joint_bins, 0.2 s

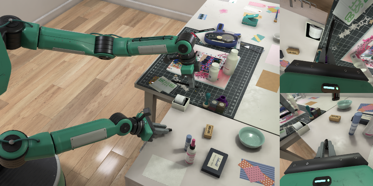R joints 71 -15 -85 41 -131 23 24, 769 312 24, 58 66 -48, 75 -67 0, 13. L joints 68 37 -29 47 43 -93 2, 786 558 90, 25 4 -97, -17 99 0, 7. Torso joints 496. Camera 1062 -438 946, -35 65 -67, 88 48 1

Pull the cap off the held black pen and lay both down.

128 128 128 128 128 128 128 0 121 133 132 121 137 139 96 1 128
